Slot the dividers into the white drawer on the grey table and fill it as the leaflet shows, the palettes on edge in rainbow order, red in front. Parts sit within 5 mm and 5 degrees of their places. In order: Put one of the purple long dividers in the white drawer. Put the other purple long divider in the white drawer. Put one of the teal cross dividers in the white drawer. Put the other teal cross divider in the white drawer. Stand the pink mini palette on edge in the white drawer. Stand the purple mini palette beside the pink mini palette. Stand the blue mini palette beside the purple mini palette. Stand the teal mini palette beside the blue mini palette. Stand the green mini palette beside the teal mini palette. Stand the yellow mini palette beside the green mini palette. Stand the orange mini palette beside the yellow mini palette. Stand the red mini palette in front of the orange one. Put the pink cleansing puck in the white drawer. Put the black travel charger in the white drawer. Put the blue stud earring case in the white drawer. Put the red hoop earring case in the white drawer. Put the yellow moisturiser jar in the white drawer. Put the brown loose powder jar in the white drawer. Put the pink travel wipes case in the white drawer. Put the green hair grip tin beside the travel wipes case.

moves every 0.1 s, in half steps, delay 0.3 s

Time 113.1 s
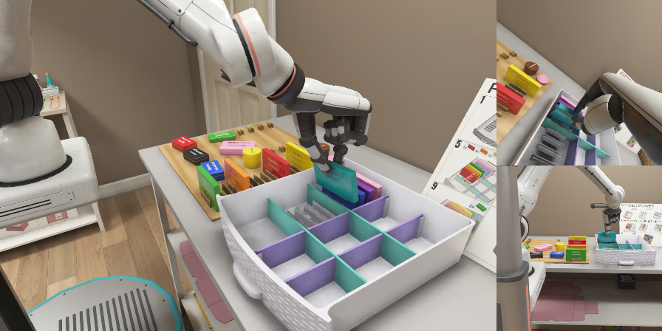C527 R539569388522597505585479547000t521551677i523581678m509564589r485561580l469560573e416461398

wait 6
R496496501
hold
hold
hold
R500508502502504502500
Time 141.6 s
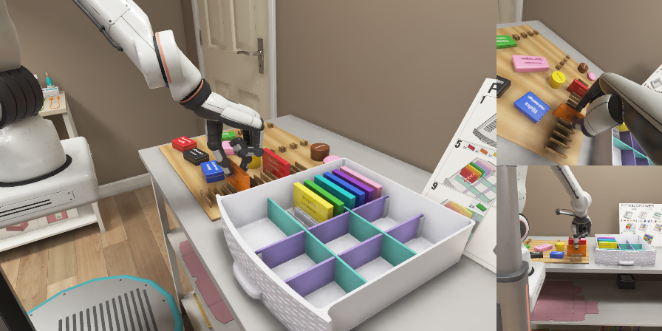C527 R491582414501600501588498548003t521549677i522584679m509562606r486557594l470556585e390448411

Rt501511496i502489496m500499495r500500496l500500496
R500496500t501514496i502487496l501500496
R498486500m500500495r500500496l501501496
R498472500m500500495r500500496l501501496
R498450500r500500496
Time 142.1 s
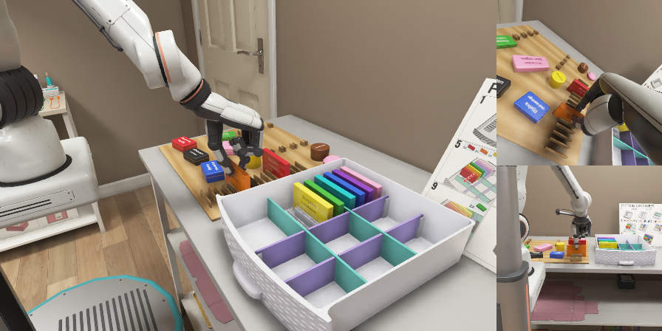C527 R491582414501600501588498548000t521551677i523581679m509562602r486557591l470556582e390448411

R501428496m500500496r500501496l500501497
R509416486t502514496m500500496r500501496l500501497
R522418472501500496500
R541440451502500492500m500500496r499501496l500501497
R554462436504500491500
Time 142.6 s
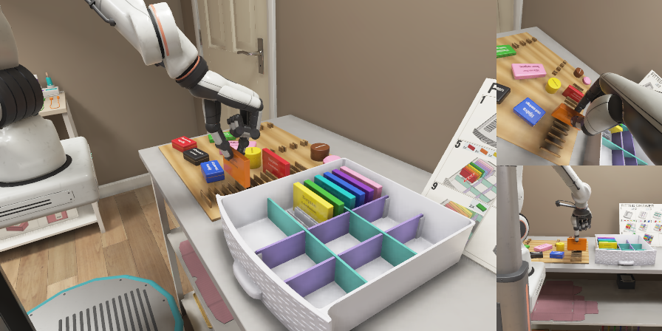C527 R491569413502600501588498548000t521551677i523580679m509562596r486557585l470557577e382447413

R562474427504500489500t501513496m500501497r499502498l500501498
R562474425503500486500
R562472425501500486500m500502498r500502499l500501499
R560478429503502486500
R557506432503502486500
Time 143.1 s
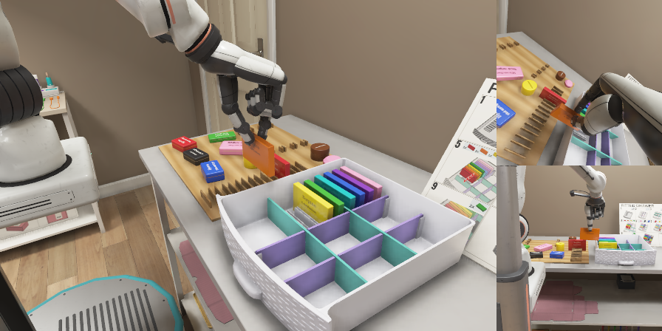C527 R505556398510599504587489547000t521551677i523581679m509563591r486559581l469559573e385447410

R546538444500500488500
R530562465500500492500
R511570488
R500556500
R495536503498502498500
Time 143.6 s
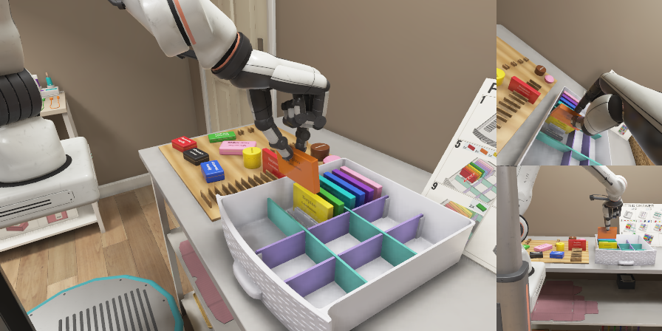C527 R520559380521598506586479547000t521551677i523581679m509565589r486560580l469560573e400453400

R497512504
hold
R498498502
hold
hold
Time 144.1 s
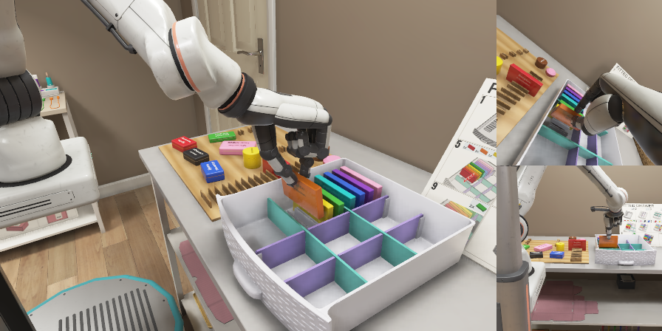C527 R521569379522597506586478547000t521551677i523581679m509565589r486560580l469560573e406456396

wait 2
R498508502
R500520502502502498500
R500526502
R498524502
R498516502
R498510502
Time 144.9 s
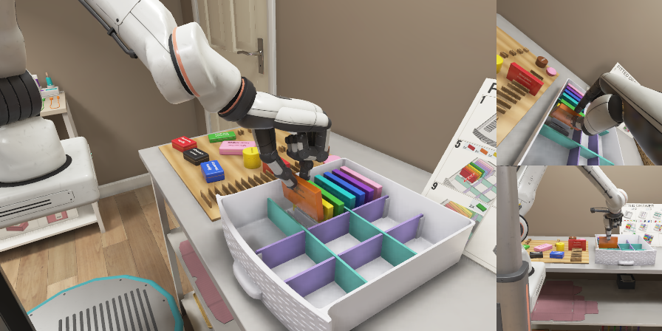C527 R521572379522597506586477546000t521551677i523581679m509565589r486560580l469560573e407457396

R498504500
R498502500
R494502499
R491504496
R495506497500500502500
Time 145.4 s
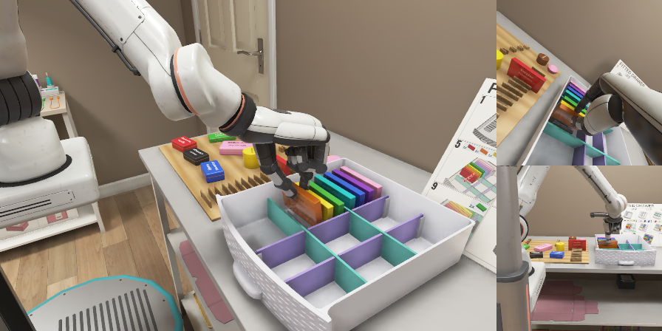C527 R521576379523597506586477546000t521551677i523581679m509565589r486560580l469560573e409458395

R500508498501500506500
R506512501502500509500t502513496r499501499
R508516502503500507500
R508518502501500506500
R508518502501500506500
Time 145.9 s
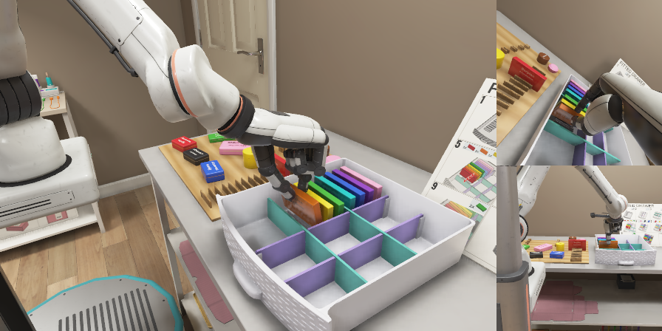C527 R520577378521598507586478546000t521551677i523581679m509565589r486560580l469560573e409458394

hold
R502512500500500502500
hold
hold
R498502502498500498500
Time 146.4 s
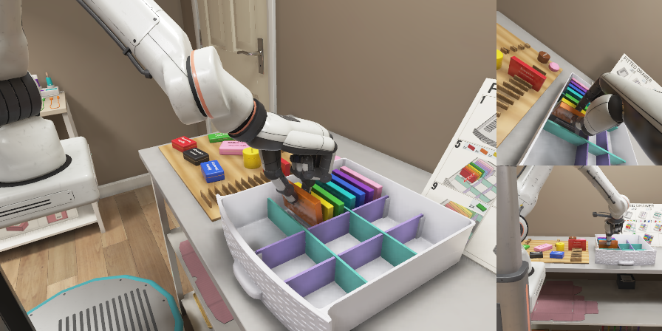C527 R522579379516598509587482545000t522551676i523581679m509565589r485561580l469560572e412460393

R498494502499498496500
R497482504498498491500
R495472503498500489500
R493472503498500491500
R496482501499500494500
